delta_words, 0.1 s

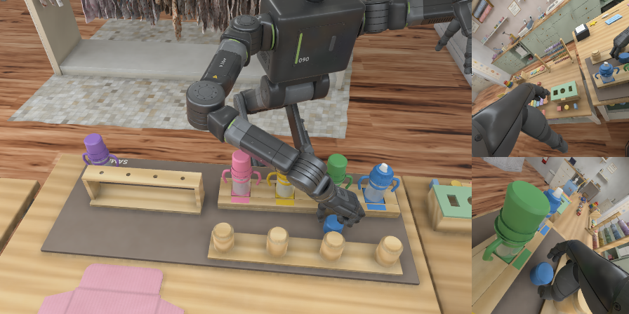R 255 791 556, 0 100 0, 100 0 1, 60, tips 15 9 124, 24 84 126, 6 84 125, -10 40 66, -22 39 60. L 570 504 862, 0 100 0, -30 0 95, 96, tips 15 12 123, 21 -106 124, 4 -106 125, -13 -107 122, -28 -104 102. Base. Camera 855, 0 71 70, 100 1 0

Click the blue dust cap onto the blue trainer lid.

R down 18 open 1t500500500i500500500m500500500r500500500l500500500 L right 0 tipaway 0 B500500500
